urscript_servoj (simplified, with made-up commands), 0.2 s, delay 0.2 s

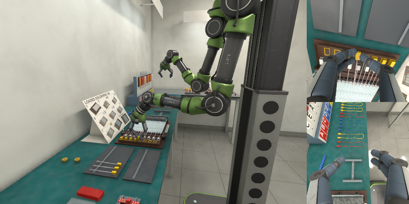R joints 35 9 127 0 -87 126, 446 -562 370, -1 -63 -78, -100 -7 7, 62, tips 0 -40 146, 12 39 146, -12 39 147. L joints -22 2 91 -21 -58 -147, 516 85 69, 0 1 -100, 100 10 0, 7, tips 0 13 144, 12 -11 146, -12 -12 146. Torso joints 749. Base. Camera 258 905 481, 20 -95 -24, -98 -20 0
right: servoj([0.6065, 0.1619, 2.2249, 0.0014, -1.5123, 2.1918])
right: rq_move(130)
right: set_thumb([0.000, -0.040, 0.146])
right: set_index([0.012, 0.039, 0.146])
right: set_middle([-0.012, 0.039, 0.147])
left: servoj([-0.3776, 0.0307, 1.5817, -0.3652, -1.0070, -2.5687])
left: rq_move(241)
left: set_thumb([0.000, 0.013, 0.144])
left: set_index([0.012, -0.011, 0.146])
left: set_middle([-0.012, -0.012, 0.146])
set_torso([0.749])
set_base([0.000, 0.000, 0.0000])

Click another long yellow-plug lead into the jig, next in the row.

right: rq_move(129)
right: set_thumb([0.000, -0.040, 0.145])
left: servoj([-0.4052, 0.0311, 1.5441, -0.2964, -0.9299, -2.6760])
left: rq_move(255)
left: set_thumb([0.000, 0.005, 0.141])
left: set_index([0.012, -0.004, 0.143])
left: set_middle([-0.012, -0.006, 0.143])
set_base([0.000, 0.000, 0.0002])
